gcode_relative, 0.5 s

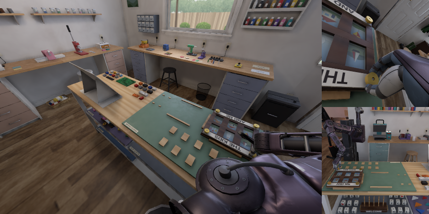R 23 -552 56, 0 0 -100, -28 -96 0, 20, tips 13 23 104, 20 55 105, 5 55 105, -9 34 54, -18 33 49. Base. Camera 114 -57 563, 59 -48 -65, -63 -77 0

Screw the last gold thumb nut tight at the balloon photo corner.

G91 G1 X0.7 Y-1.2 Z0.8 A0.2 B-0.2 C-31.0 S3.9
M100 (thumb) -0.8 -4.9 3.5
M100 (index) -0.2 2.5 0.9
M100 (middle) 0.0 1.9 1.5
M100 (ring) 0.1 0.0 -2.9
M100 (little) -0.5 0.3 -2.6
